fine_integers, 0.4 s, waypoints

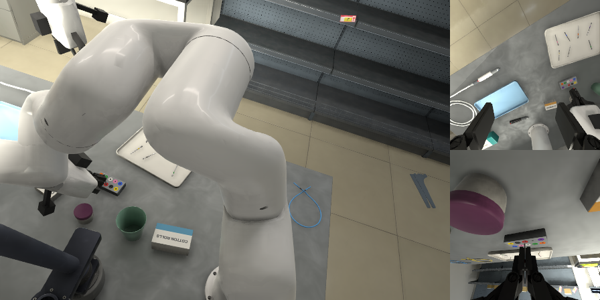R 217 63 61, 52 -29 -81, 50 87 1, 1. L 423 193 255, 1 -7 -100, -57 -82 5, 89. Camera -187 -231 749, 67 0 -75, 19 -97 17
21738,6311,6123,6565,24321,-1976,129,42333,19273,25462,29375,-9128,540,8900

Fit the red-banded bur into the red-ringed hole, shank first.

21805,6354,5564,6564,24320,-1979,0,42332,19273,25465,29375,-9128,540,8900
